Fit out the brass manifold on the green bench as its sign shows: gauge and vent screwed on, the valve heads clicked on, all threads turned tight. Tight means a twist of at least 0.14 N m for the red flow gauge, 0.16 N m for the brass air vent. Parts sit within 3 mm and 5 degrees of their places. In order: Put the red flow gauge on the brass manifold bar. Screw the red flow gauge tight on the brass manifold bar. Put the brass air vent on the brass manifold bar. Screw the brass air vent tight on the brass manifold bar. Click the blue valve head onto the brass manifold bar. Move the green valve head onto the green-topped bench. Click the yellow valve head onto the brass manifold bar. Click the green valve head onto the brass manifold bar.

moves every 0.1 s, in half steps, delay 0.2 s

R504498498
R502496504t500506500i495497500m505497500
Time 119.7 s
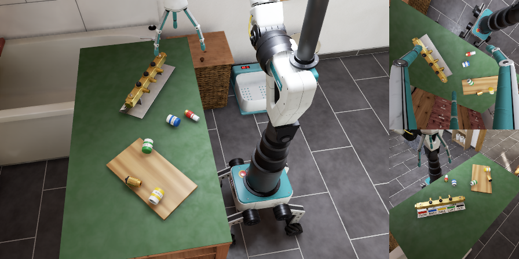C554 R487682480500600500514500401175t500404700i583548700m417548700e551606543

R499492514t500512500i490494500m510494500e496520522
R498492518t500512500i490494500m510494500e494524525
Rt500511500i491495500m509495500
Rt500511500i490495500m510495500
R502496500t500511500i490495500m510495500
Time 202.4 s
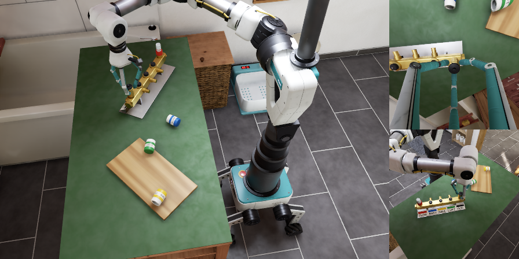C554 R436726465500600500415500448031t500479699i519511699m481511700e491659535

R502498500500560502500t500507497i490495496m511493496e504492502
R502498500500580502500t500507498i491495497
R502496500500606502500t500506499
R502498498500624500500i490496497m509493497
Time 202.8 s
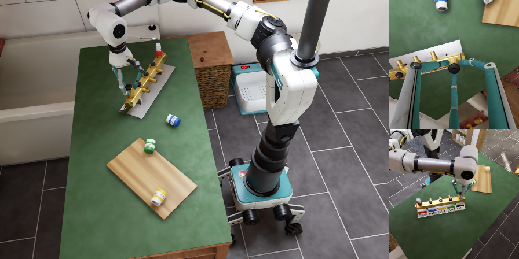C554 R436726465500600500406500466028t500480699i518510699m482511699e491658535

R502496498500636500500e504490502
R504496498500642502500t500506498i489497497m508493497
R504496498500644502500
R504498500500646502500
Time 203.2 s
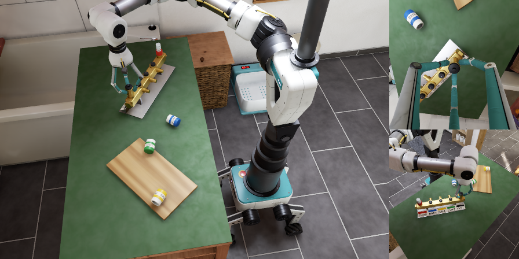C554 R436726465500600500405500530028t500480699i518509699m483510699e491657534

R502498500500646502500e504490502
R502496500500646502500
R504496500500644500500
R504496500500644500500
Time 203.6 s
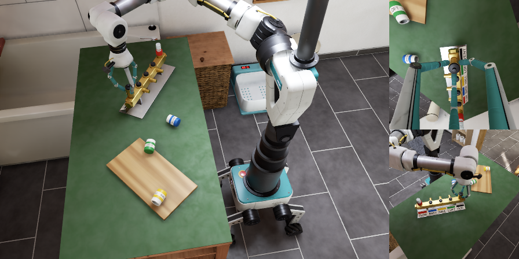C554 R436726465500600500458500591028t500480699i518510699m483510699e492655534

R504498498500644502500e504490502
R504498498500646502500t500508498i489496497m510493497
R504496498500646502500t500507498i491497497m509494497
R504498498500646500500e504488500
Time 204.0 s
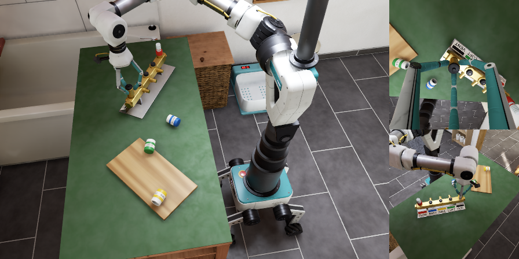C554 R436726465500600500528500596028t500480699i518510699m482510699e492653534

R504498498500644500500
R504496498500644500500
R504496498500644502500e504486498
R502496498500644502500
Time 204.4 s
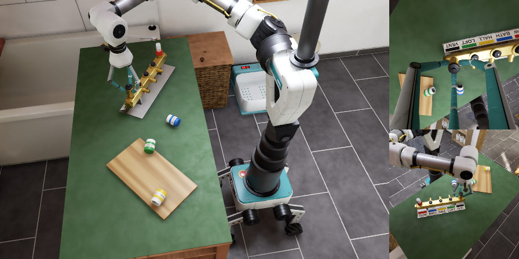C554 R436726465500600500594500534028t500480699i518510699m482510699e493650534

R504496498500644500500e503480494
R502498498500646500500
R502496500500646500500
R502496500500646502500
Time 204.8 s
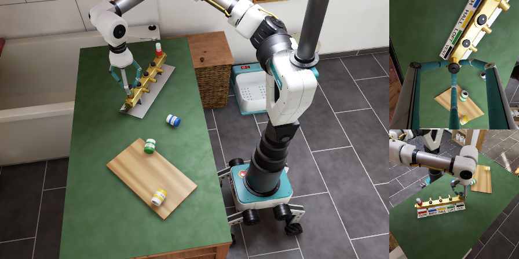C554 R436726465500600500589500455028t500480699i517510699m482510699e494648533

R502496498500644502500e503484494
R504496498500644502500i490496497m510493496
R504496498500644500500t500507498i489496497
R502496498500638500500
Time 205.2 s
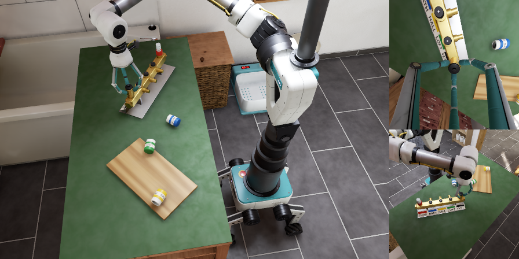C554 R436726465500600500536500407028t500480698i518510699m482510699e494644532

R502496500500600500500m511493496e501486492
hold
hold
R502496498500506500500t500506499i491496498m509493498
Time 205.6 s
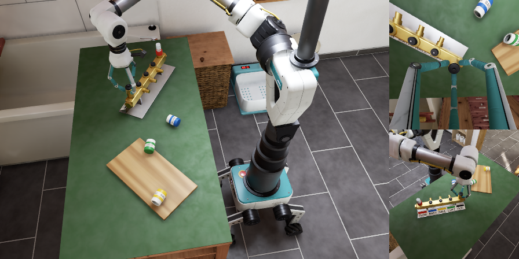C554 R436726465500600500453500412028t500480698i517510699m482510699e495641531

hold
hold
hold
R504498500500496500500t500503499i495498498m505497498
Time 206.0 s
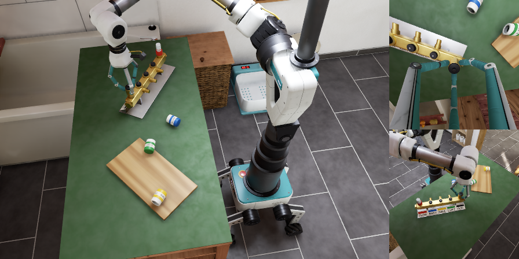C554 R436726465500600500445501417028t500480699i518510699m482510700e495640530

R504498500500490500500t500501500i500501500m500501500
R504498500500474500500t500499500i501501500m499501500
R502498498500454500500t500498500i502501500m499501500
R502498498500422500500t500497500i502500500m498501500
R502498498500394500500i502500500
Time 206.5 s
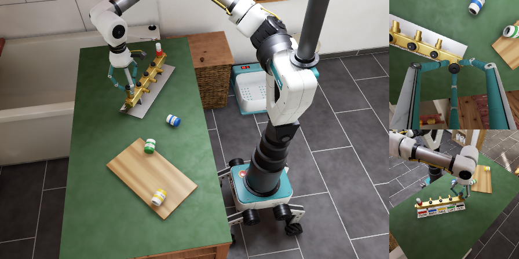C554 R436726465500600500450500414030t500479699i519511699m481511700e495641531

R504498500500374500500m498501500
R504496498500366500500t500499500i501501500e497520508
R504498498500364500500
R502498498502362500500t500499500
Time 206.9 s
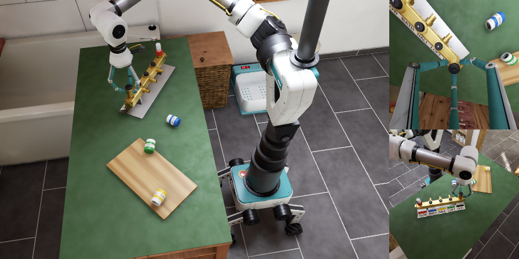C554 R436726465500600500500500400035t500477699i521512699m479512700e495644532

R502498498500362500500
R502496498500362500500e494520505
R504498500500362500500
R504496498500370500500
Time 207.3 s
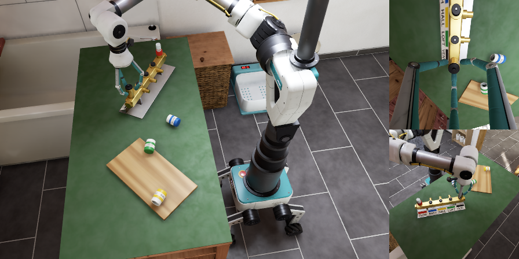C554 R436726465500600500571500429037t500475699i521512699m478512700e494647533

R504498498500406500500
R502498498
hold
hold
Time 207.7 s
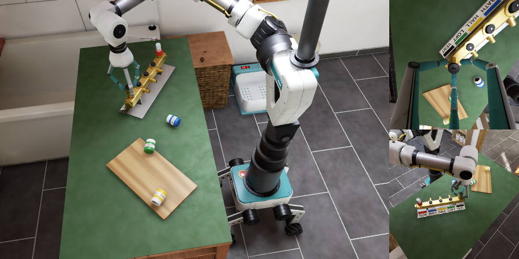C554 R436726465500600500599500488037t500475699i521512699m478512700e493650533

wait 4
R502498498
hold
hold
Rt500504500i496498500m505497499
R504498498502504500500
R504498498502508500500t500504500i496498500m505497500
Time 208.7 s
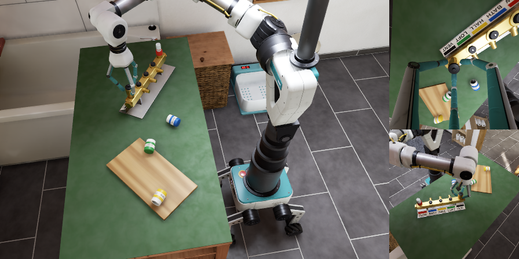C554 R436727465500600500600500502037t500475699i521512699m478512700e493650533

R502498498500516500500t500499500i496497500m500501500
R502498500500526500500t500502499i497498499m502499499e504492502
R502498500500540502500t500506498i492496497m508495497
R502498498500560502500t500508498i490495497m510493497
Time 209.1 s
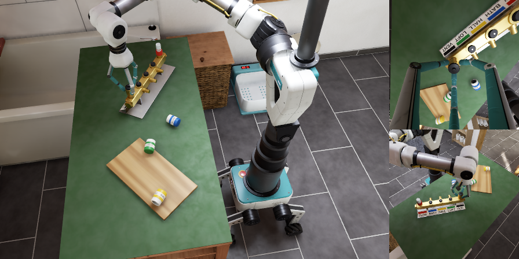C554 R436727465500600501600500498030t500478699i518510700m482511700e493650533

R502496498500578502500m510493497
R502496498500596500500i491495497
R502496498500608500500
R502498498500616500500
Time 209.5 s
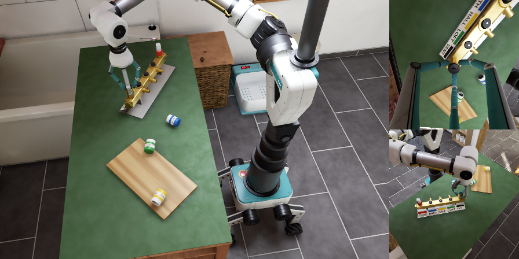C554 R436727465500600500597500474028t500479699i517509699m483511699e494648533

R502498500500620502500i490496497e504484496
R502498500500620502500
R502496500500620502500
R502496500500620500500t500507498i489494496m511492496
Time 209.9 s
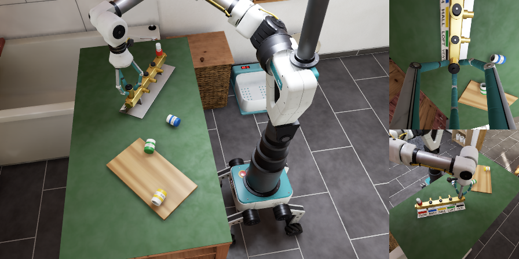C554 R436727465500600500557500418028t500480699i517509699m483511699e494646532

R502498500500620500500t500506499i490495497m509493497
R502498498500620500500t500507498i489494496m511492496
R502498498500614502500t500508498i486495496m511490496e503484494
R504498500500582502500t500509497i483496495m511487495
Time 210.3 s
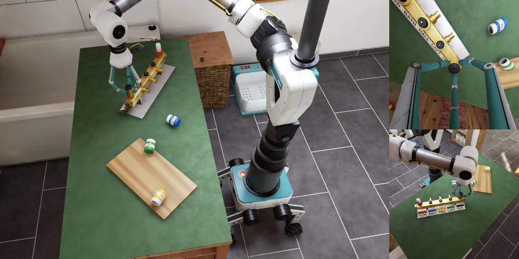C554 R436727465500600500492500400028t500480699i518509699m483512699e495643531

R504496500500546500500i482499495m509486495
R502498498500496500500i482500495
Ri482501495m508484495
hold
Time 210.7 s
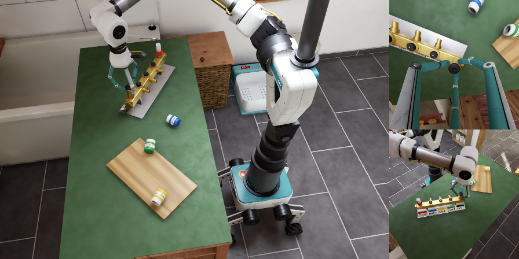C554 R436727465500600500445500417027t500481698i519506699m486514699e495641531

hold
hold
R502496500500506500500i482501495m509485495
R502496500500512500500
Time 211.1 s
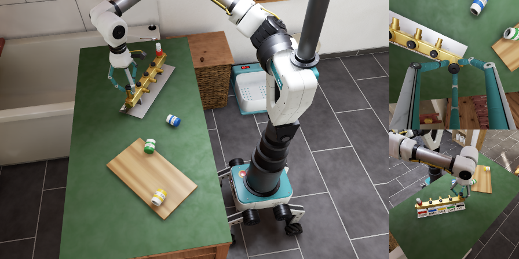C554 R436727465500600500451500413027t500480698i518507699m484512699e495641531

R502496500500518500500
R502496498500518502500i482502495m508484495
R502496498500514502500
hold
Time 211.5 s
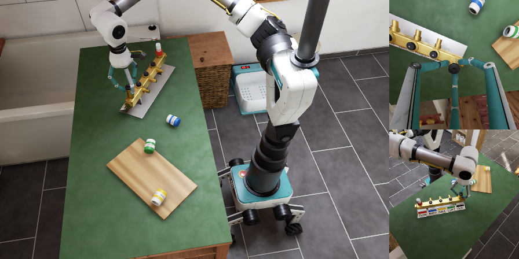C554 R436727465500600500448500415027t500480698i518507699m484512699e495641531

hold
Rm508483495
hold
hold
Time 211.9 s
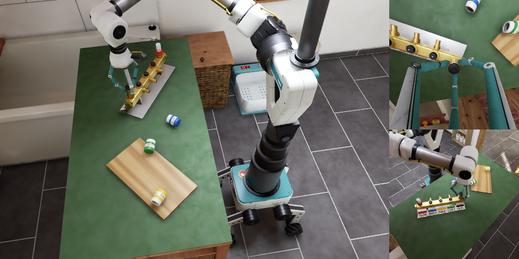C554 R436727465500600500442500418027t500480698i518508699m484512699e495641531

R502496500500498500500t500505499i491501498m504492498
R502496500500492500500t500501500i500500501m500501500
R502498500500476500500t500499500i501501500m499500500
R502498498502456500500t500498500i501501500m499500500
R502498498502434500500t500498500i501501499m498500500
R502498498502416500500
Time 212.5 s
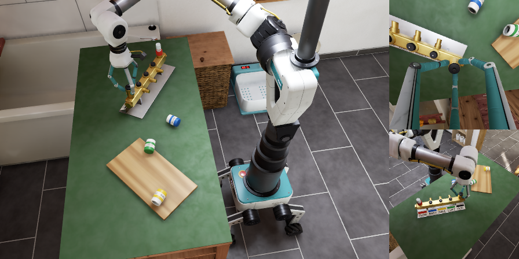C554 R436727465500600500449500414031t500479699i520508700m483513699e495641531

R504498498500404500500
R504496498500404500500
R504498498500430500500
hold
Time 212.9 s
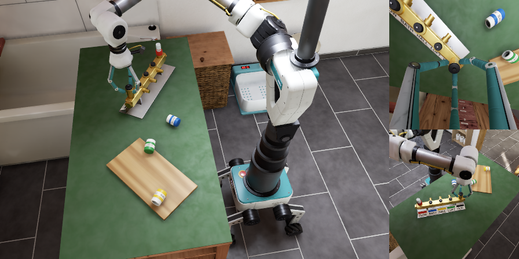C554 R436727465500600500494500400033t500477699i521509699m481513699e495644532

Rt500499500i501502500m498500500
R502496500500496500500
Rt500498500i501503500m498499500
Rt500499501i500502501
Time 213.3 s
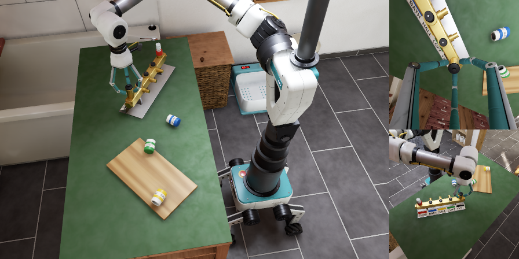C554 R436727465500600500517500402035t500477699i521510699m480513699e494645532

hold
R504498498t500504500i496498500m504497500
Rt500505500i495497500
Rt500505500i495497500m504498500
R502498498t500505500i499500500m501500500
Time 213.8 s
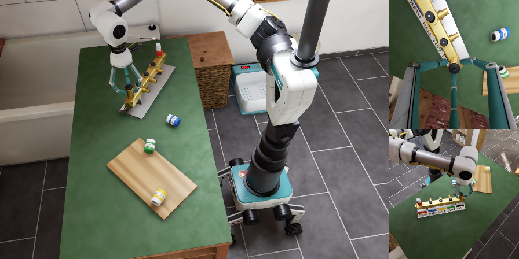C554 R436727465500600500518500402035t500476700i521512700m479512699e494645532

Rt500504498i494497498m506496498
Rt500509496i487493495m513492495
Rt500513495i481489493m519489493
Rm518490494
Rm517491494
hold
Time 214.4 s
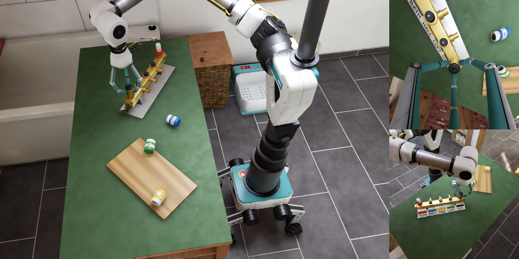C554 R436727465500600500518500402028t500480699i518510699m483510699e494645532

R504496498500506500500e500494496
R504496498500514500500
R504496498500522500500
R504496498500528500500
R504496498500530500500
R504496498502530500500i481493493m515489494
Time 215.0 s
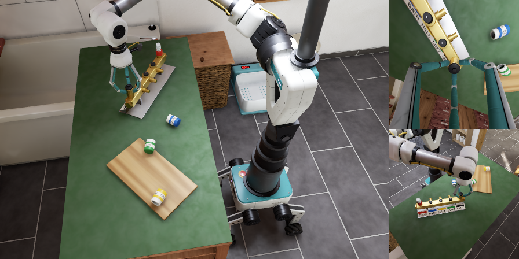C554 R436727465500600500512500401027t500481699i518509699m483510699e494644532

R504496498502526500500
Ri480495494m513486495
Ri479496494
R504496498i478497494m512484495
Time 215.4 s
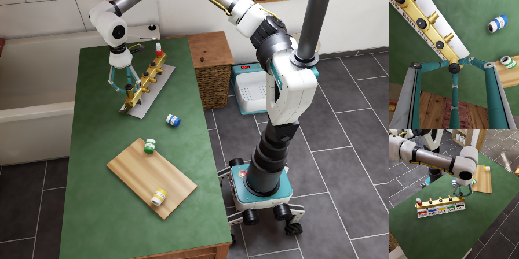C554 R435727465500600500495500400027t500481698i519507699m485512699e494643531

hold
Ri478499494m512483494
Rt500509498i484497496m509489496
Rt500503499i494500499m503496499
Rt500499500i501500500m499500500
R504496498t500499500i501501500m499501500
Rt500498500i502501500m498501500
Rt500498500i502502500
Rt500494500i504504500m494502500
Rt500489500i508507500m489504500
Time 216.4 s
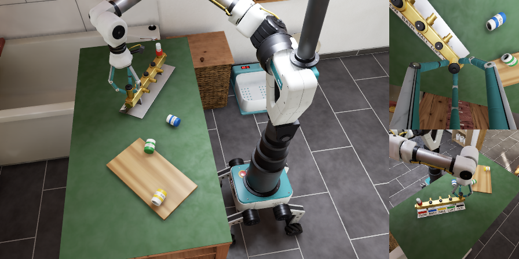C554 R436727465500600501492501400031t500479699i521508700m483514699e494643531

Rt500488501i509508500m488504500
Ri506506500m491503500
hold
Rt500499500m498500500
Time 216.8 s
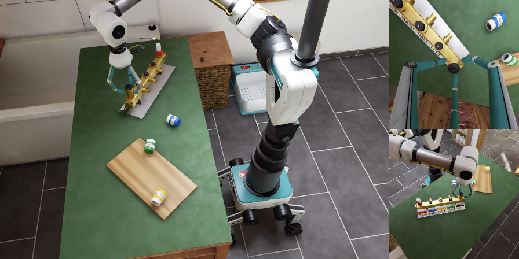C554 R436727465500600501492501400052t500468699i529514700m473517700e494643531

Ri500501500
hold
R502494498
R502482498
R504466498500498502500
R506448497500488504500
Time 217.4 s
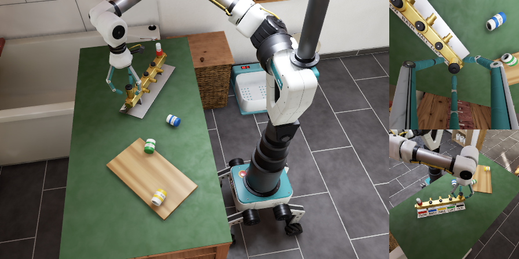C554 R436727465500600501492501400059t500464700i531518700m469518700e494643531

R510438495505472506500
R519448490509450509500
R529468485513428513500
R538486480518416514500
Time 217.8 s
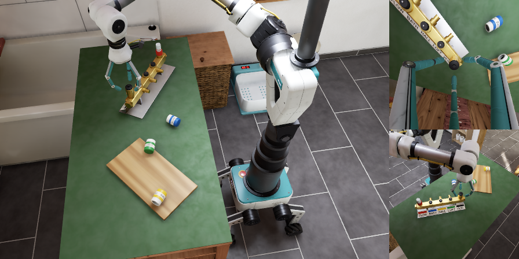C554 R436721465499600501495501400059t500464700i531518700m469518700e496641531

R544496477520410514500e513484505
R548502475523410512500
R550504473527410511500
R553508472529410509500
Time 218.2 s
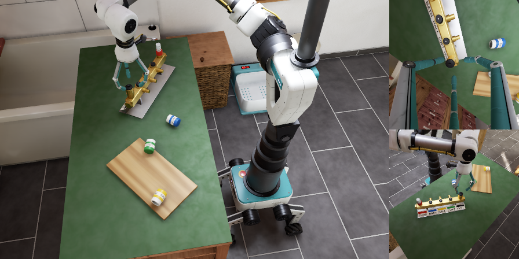C554 R440716463489599507540511409060t500464700i531518700m469518700e498638532

R555512472531412507500
R555514472533412505500e498484482
R557516472537414504500e496482476
R557518472538414502500e495478468
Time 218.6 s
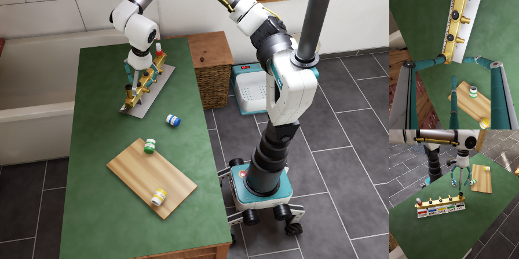C554 R448718459477596514578526444060t500464700i531518700m469518700e498635530

R557520472542416502500
R557522472544416500500
R557524472546418497500
R557526472548420495500
